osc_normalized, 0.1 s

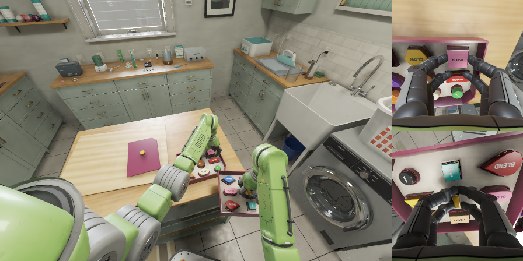R 420 -139 117, 0 0 -100, -12 99 0, 0, tips 19 -6 143, 18 6 144, -18 12 146, -18 -13 146. L 631 54 41, 5 -11 -99, 50 -86 12, 34, tips 18 25 147, 18 -25 147, -18 -19 146, -18 19 146. Base. Head 15 45. Camera 130 3 743, 67 19 -71, 26 -97 -1

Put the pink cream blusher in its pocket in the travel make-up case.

[0.000, 0.000, 0.000, 0.000, 0.000, 0.000, 1.00, 0.000, 0.000, 0.000, 0.000, 0.000, 0.000, 0.000, 0.000, 0.000, 0.000, 0.000, 0.000, -0.001, -0.001, -0.002, 0.000, 0.000, 0.000, 0.70, 0.000, 0.013, 0.005, 0.000, -0.015, 0.003, 0.000, 0.000, 0.000, 0.000, 0.000, 0.000, 0.000, 0.000, 0.000, 0.000, 0.000]
